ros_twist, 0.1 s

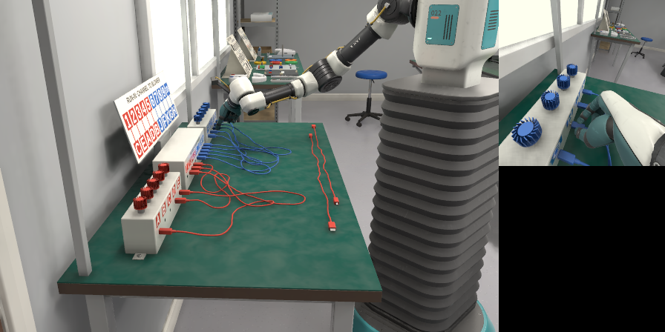R 338 -713 51, 34 -36 -87, -73 -68 0, 0, tips 12 36 124, 16 57 126, 7 45 63, -10 43 56, -22 42 51. Base. Camera 1353 629 507, -62 -71 -35, -75 66 -1

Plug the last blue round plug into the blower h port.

twist: {linear: {x: -0.002, y: -0.007, z: 0.000}, angular: {x: 0.02, y: 0.03, z: 0.08}}
gripper: {position: 0.000}
thumb: {thumb_x: 0.000, thumb_y: 0.000, thumb_z: 0.000}
index: {index_x: 0.000, index_y: 0.000, index_z: 0.000}
middle: {middle_x: 0.000, middle_y: 0.000, middle_z: 0.000}
ring: {ring_x: 0.000, ring_y: 0.000, ring_z: 0.000}
little: {little_x: 0.000, little_y: 0.000, little_z: 0.000}
cmd_vel: {linear: {x: 0.000, y: 0.000}, angular: {z: 0.00}}
